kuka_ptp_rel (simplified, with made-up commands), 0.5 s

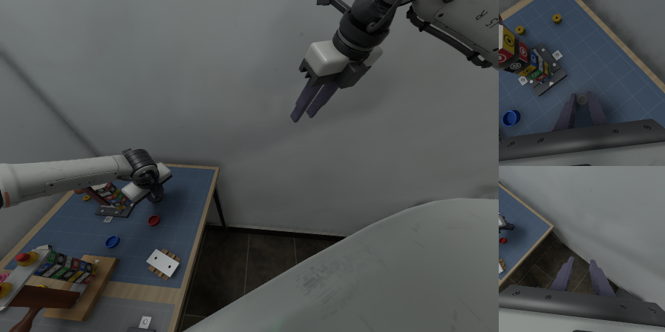R joints 116 73 -86 122 -85 96 49, 428 -320 1135, 37 0 -93, 0 -100 0, 39. L joints 92 14 -125 75 -104 59 101, 592 142 816, 32 19 -93, 50 -86 0, 27. Torso joints 392. Base. Head -25 48. Camera 141 -33 1359, 61 -28 -74, -42 -91 0

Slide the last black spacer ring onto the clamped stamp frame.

L: PTP_REL {A1 10.98, A2 4.02, A3 2.52, A4 6.94, A5 7.20, A6 6.16, A7 -3.85}
L: GRIP(0.2)
